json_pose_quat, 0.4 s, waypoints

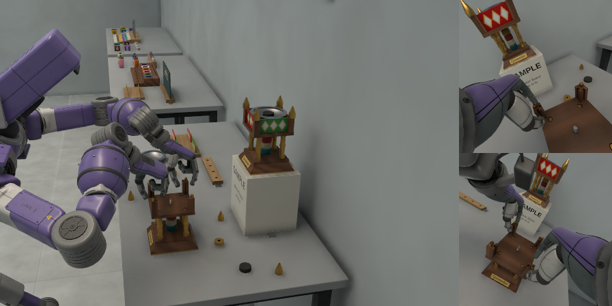R 486 -110 191, 1 14 -99, 100 3 2, 18, tips 15 24 124, 15 70 126, 6 43 70, -10 40 63. L 588 0 164, 3 -21 -98, -100 -3 -2, 17, tips 16 -25 124, 17 -69 126, 6 -45 70, -10 -41 62. Base. Camera 392 -1307 833, 23 89 -40, 97 -24 2
{"right": {"position": [0.486, -0.110, 0.191], "rotation": [0.044, -0.695, -0.716, -0.055], "gripper": 0.018, "thumb": [0.015, 0.024, 0.124], "index": [0.015, 0.070, 0.126], "middle": [0.006, 0.043, 0.070], "ring": [-0.010, 0.040, 0.063]}, "left": {"position": [0.588, 0.000, 0.164], "rotation": [0.065, 0.713, -0.693, 0.083], "gripper": 0.017, "thumb": [0.016, -0.025, 0.124], "index": [0.017, -0.069, 0.126], "middle": [0.006, -0.045, 0.070], "ring": [-0.010, -0.041, 0.062]}, "base": [0.000, 0.000, 0.000]}

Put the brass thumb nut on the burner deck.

{"right": {"position": [0.486, -0.110, 0.204], "gripper": 0.017, "index": [0.015, 0.069, 0.126], "middle": [0.007, 0.044, 0.073], "ring": [-0.010, 0.041, 0.065]}, "left": {"position": [0.588, 0.000, 0.163], "thumb": [0.015, -0.025, 0.124], "index": [0.016, -0.069, 0.126], "middle": [0.006, -0.044, 0.074], "ring": [-0.010, -0.041, 0.066]}}
